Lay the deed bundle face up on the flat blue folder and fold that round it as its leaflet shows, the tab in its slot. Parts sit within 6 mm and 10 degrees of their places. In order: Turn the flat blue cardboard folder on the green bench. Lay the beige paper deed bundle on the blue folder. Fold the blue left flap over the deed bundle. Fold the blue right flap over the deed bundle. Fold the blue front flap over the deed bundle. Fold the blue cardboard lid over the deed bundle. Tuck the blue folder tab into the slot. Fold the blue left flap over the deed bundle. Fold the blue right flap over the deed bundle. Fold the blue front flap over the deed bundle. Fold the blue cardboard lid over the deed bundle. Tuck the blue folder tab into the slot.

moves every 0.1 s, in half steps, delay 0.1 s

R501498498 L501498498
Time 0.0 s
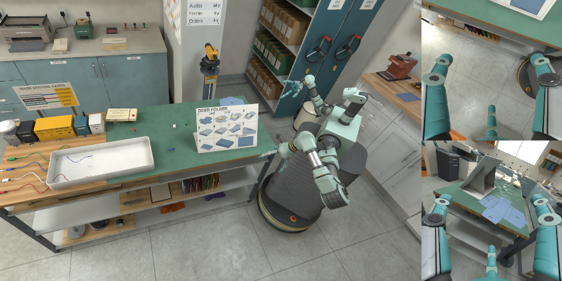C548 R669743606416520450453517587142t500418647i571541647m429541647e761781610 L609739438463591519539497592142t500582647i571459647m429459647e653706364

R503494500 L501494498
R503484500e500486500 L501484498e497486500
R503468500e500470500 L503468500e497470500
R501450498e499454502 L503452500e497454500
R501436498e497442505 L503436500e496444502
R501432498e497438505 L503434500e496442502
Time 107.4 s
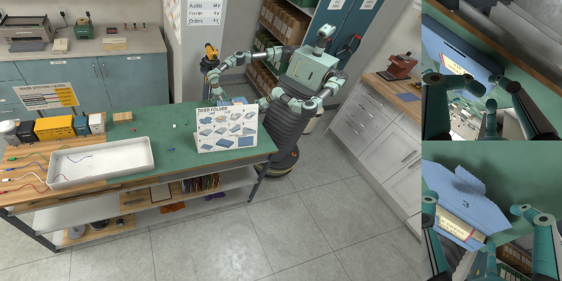C548 R545780608534594495467517593128t500401637i540523647m438536647e576708657 L613780587451586513583551478010t500501647i517491608m484490608e677712520

R504498501
R511504505498500499500
R517512510500498497500 Lt500510505
R525508513499498492500
R528496512498498486500
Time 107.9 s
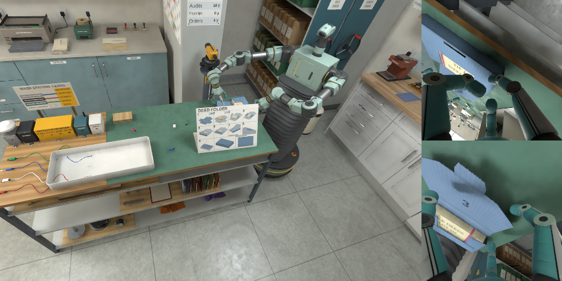C548 R546781609535594495467517593128t500401637i540523647m438536647e576709659 L613780587451586513583551478010t500501647i517491608m484490608e677712520

R525478510499502484500 Lt500510505
R519462508498504486500
R520444507498506489500 Lt500509505
R524428507498508489500
R533412509497520480500
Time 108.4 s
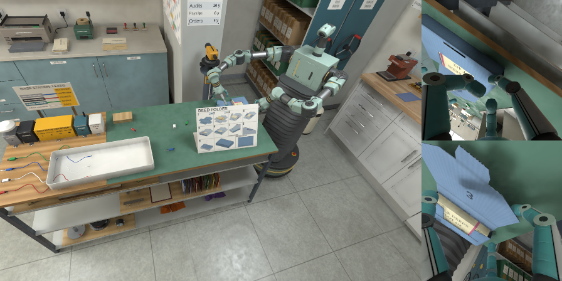C548 R550776610543590492471522593128t500401637i540523647m438536647e575707662 L613780586451586513583551478010t500500647i517491608m484490608e677712520

R542400510494534471500
R560400513490552469500i499500499
R574406516490564473500i498499499
R588424521491574481500i497499498 Lt500510504
R599440523494580488500i496499499
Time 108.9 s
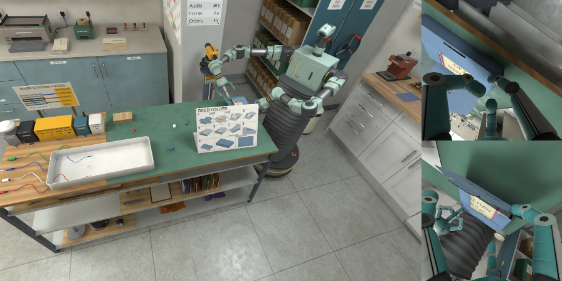C548 R560759612552582474502529596128t500401637i540523646m438536647e577704682 L613780586451586513583551478010t500500647i517491608m484490608e677712520

R600462524494582491500i496499499
R602478523495584494500i496499501
R595498521496580495500i497499502
R591514517501572498500i499500502
R581530510510560502500i502501502
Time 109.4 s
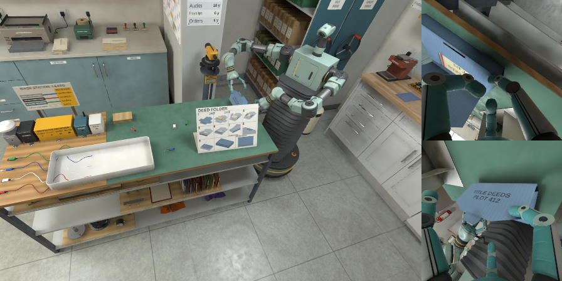C548 R577754615533579448551531580125t500401637i536521647m438536647e589702711 L613780586451586513583551478009t500500646i517491608m484490608e677712520

R573544505521548508500i505503501
R562554499531532512500i507504500
R552560495541518514500i507505499
R541562490549508517500i506504497
R532558489551504519500i503503497
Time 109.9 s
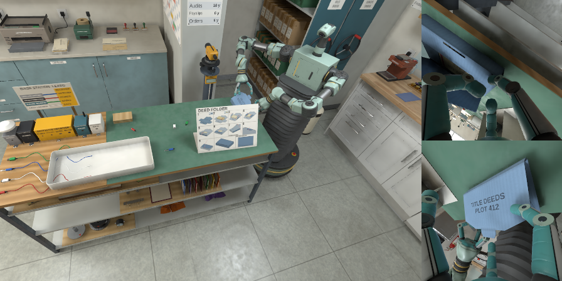C548 R589764616515589457569522569129t500401637i542524647m438536647e588705708 L613780586451586513583551478010t500500646i517491608m484490608e677712520

R521542491538502515500i499501497
R511522495525502510500i494499498
Ri490497500
Ri488496503
Ri491496504 Lt500509505
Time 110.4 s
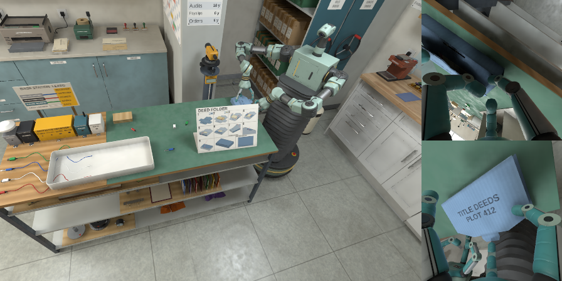C548 R592771616507597477568512572127t500401637i537523644m438536647e583708698 L613780586451586513583551478010t500500646i517491608m484490608e677712520

Ri492495504
Ri500497503
R503498500i508500502
R503502500507502497500i517505499
R501514496529510486500i513504498e478504438
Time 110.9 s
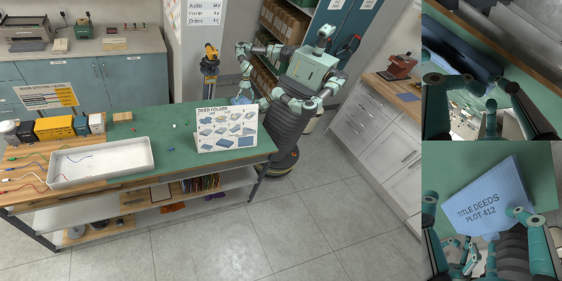C548 R592771615507597477568512572123t500401637i534518649m438536647e583708698 L613780586451586513583551478010t500499647i517491608m484490608e677712520

R500528490551514477500i509504496e466506393 Lt500510504
R501536488566512476500i507507495e462508363
R503536485564500482500i503508495
R508530481548478497500i498508497
R511524478529464511500i491504500 Lt500510505
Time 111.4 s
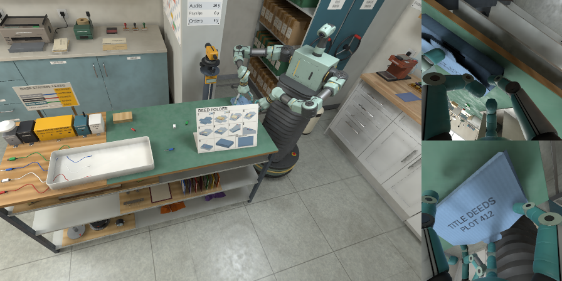C548 R592777615519598509571479567132t500401637i546526643m438536647e577710676 L613780586451586513583551478010t500500646i517491608m484490608e677712520

R512518479517462524500i492497503
R514514483513470531500i496494504
R514510488513480536500m501500500
R512508489515486538500i500496501
R511504488516486533500
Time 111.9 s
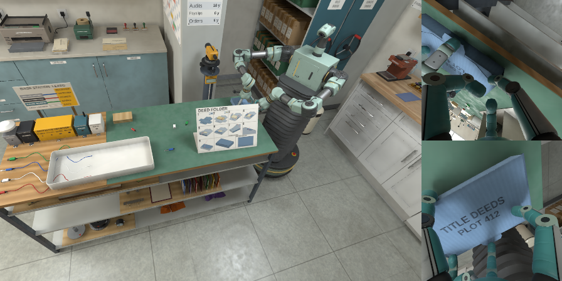C548 R593781612500597525561480577129t500400636i539524646m439535647e576708662 L613780586451586513583551478010t500500646i517491608m484490608e677712520

R508502486515482528500i500499500
R502498480513476516500m500499500
R496496478511472505500m500497500
R492492480506474492500m500495500
R490490486499480480500m501492501
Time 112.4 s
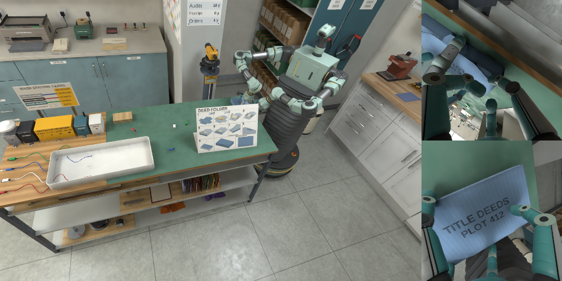C548 R592781609484593532554481582130t500400636i539523646m438538646e576706651 L613780586451586513583551478009t500500646i517491608m484490608e677712520

R488488489497486473500m501498501
R487490494495492472500m502499502
Rm504500502 Lt500509505
R497494498498498489500m505499502
R500496500m507498501
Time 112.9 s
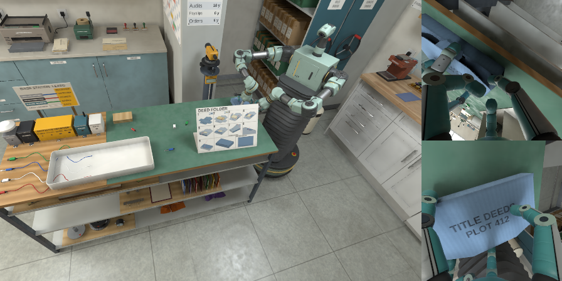C548 R590779607496595530544475586129t500401637i539523646m437536647e576705655 L613780586451586513583551478010t500500647i517491608m484490608e677712520

Rm508498501
Rm508497500
hold
hold
Lt500510504
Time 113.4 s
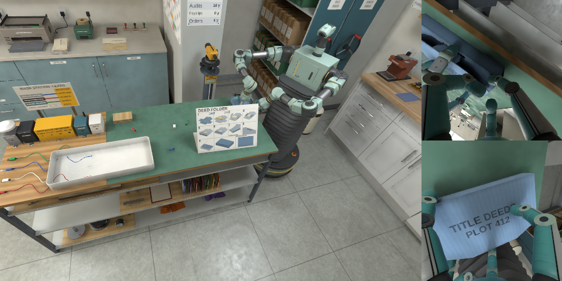C548 R590779607497595530544475586124t500401637i539523646m444534647e576705655 L613780586451586513583551478010t500499647i517491608m484490608e677712520

hold
hold
R500496507502512501500
R498496513503524500500
R498498513500524497500m494502499
R498500510495518497500m489503499
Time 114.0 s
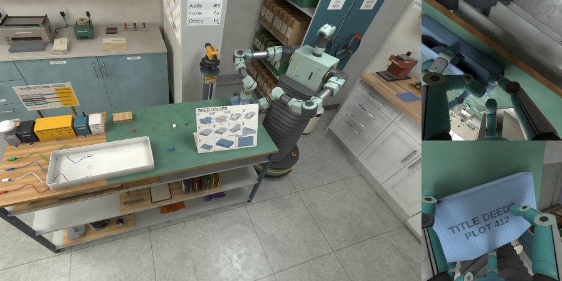C548 R590779608499595530549474583124t500401637i539523646m444534647e575705657 L613780586451586513583551478010t500500646i517491608m484490608e676712520

R498502506492508494500i500500501m487502498
R496502502490504493500m488501498
R496500499492502494500m494499499
R493500500493502495500i501500501m502498501
Rm508498502
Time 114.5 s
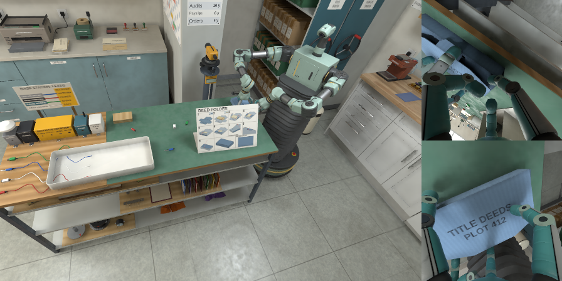C548 R589780609504597526553476581133t500401637i539523647m429537645e575707661 L613780586451586513583551478010t500500646i517491608m484490608e677712520

Ri501499500m514498502
Ri501499499m517499502
Ri501499498m519498502
Ri500500498m519496502
Ri500501500m515493502
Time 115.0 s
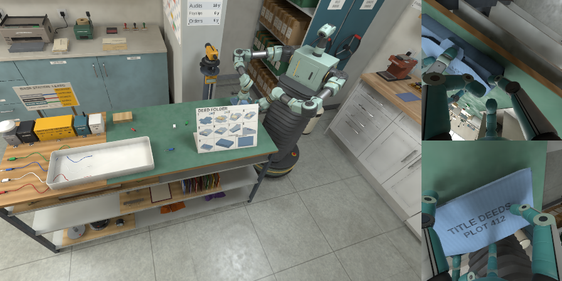C548 R588780609506597524553476581125t500401637i540521646m443538646e576707662 L613780586451586513583551478010t500500646i517491608m484490608e677712520

Rm506491503
Rm496489502
Rm488488501
Ri499500500m483490499
Rm479493496
